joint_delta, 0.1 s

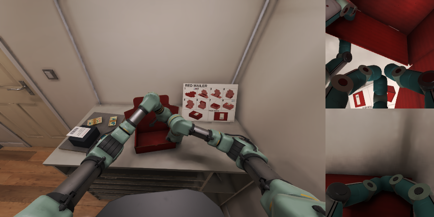R joints 55 26 -67 103 83 -121 -42, 536 -125 39, 31 -7 -95, -80 53 -30, 3, tips 0 -3 144, 5 4 146, -15 12 143. L joints 60 -2 -44 69 86 -107 -35, 600 -99 126, 15 -45 -88, 49 81 -33, 4, tips 0 15 147, 7 -2 148, -7 -3 148. Torso joints 435. Base. Camera 113 -8 633, 79 -7 -62, -9 -100 0

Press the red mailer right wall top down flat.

R498501500499498502498533t500527478i462477459m528479477 L500500500499500500500496t500494500i498500499m503500499 B500500500
